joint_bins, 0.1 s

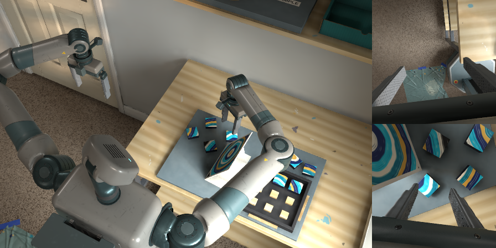R joints 85 22 -89 74 89 -89 -97, 702 -120 95, -5 2 -100, 52 86 -1, 68. L joints 125 68 -107 117 -71 98 -131, 481 396 300, 0 0 -100, 0 -100 0, 128. Torso joints 685. Base. Camera -303 -448 1578, 51 28 -82, 46 -89 -1

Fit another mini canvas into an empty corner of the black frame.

126 122 127 134 124 129 149 136 128 128 128 128 128 128 128 255 128 128 128 128
